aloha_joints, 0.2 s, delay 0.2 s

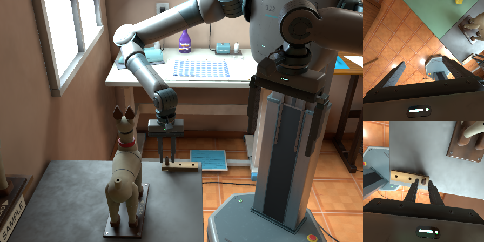R joints 53 54 -94 120 -127 73 32, 418 -271 49, 0 0 -100, 65 -76 0, 32. L joints 102 43 -88 102 -79 98 -120, 597 232 457, 0 0 -100, 0 -100 0, 128. Torso joints 837. Base. Camera 1258 498 920, -66 -54 -52, -64 77 0
[1.782, 0.743, -1.533, 1.781, -1.381, 1.713, -2.086, 1.00, 0.933, 0.935, -1.637, 2.090, -2.209, 1.282, 0.560, 0.25, 0.837, 0.000, 0.000, 0.000]

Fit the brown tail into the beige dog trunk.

[1.781, 0.743, -1.533, 1.782, -1.382, 1.713, -2.086, 1.00, 0.915, 0.926, -1.644, 2.065, -2.230, 1.260, 0.556, 0.25, 0.838, 0.000, 0.000, 0.000]
